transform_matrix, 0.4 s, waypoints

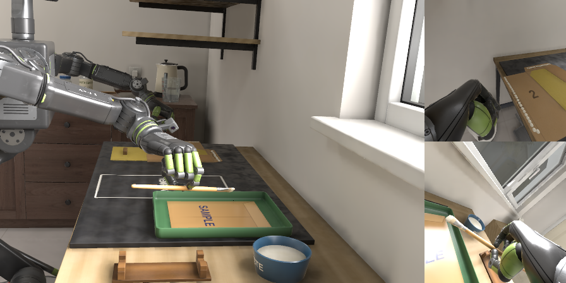R 400 -625 113, 18 -44 -88, 53 -71 47, 0, tips 18 36 107, 19 53 108, 6 45 63, -11 43 56, -22 42 51. L 500 308 45, -3 -57 -82, -100 6 0, 0, tips 21 -44 80, 17 -48 125, 6 -44 74, -10 -40 66, -22 -39 60. Base. Camera 216 -1454 413, 26 94 -22, 97 -25 6
right matrix: 0.827 0.533 0.180 0.400 0.552 -0.706 -0.445 -0.625 -0.110 0.467 -0.877 0.113; gripper: 0.000; thumb: 0.018 0.036 0.107; index: 0.019 0.053 0.108; middle: 0.006 0.045 0.063; ring: -0.011 0.043 0.056; little: -0.022 0.042 0.051
left matrix: -0.044 -0.998 -0.034 0.500 -0.819 0.055 -0.571 0.308 0.572 0.002 -0.821 0.045; gripper: 0.000; thumb: 0.021 -0.044 0.080; index: 0.017 -0.048 0.125; middle: 0.006 -0.044 0.074; ring: -0.010 -0.040 0.066; little: -0.022 -0.039 0.060
base: 0.000 0.000 0.000

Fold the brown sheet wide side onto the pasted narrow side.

right matrix: 0.933 0.334 0.130 0.372 0.358 -0.888 -0.289 -0.674 0.019 0.317 -0.948 0.098; thumb: 0.019 0.052 0.098; index: 0.024 0.035 0.092
left matrix: -0.043 -0.998 -0.034 0.500 -0.819 0.055 -0.571 0.308 0.572 0.003 -0.820 0.045; thumb: 0.022 -0.045 0.080; middle: 0.006 -0.043 0.075; little: -0.022 -0.038 0.060
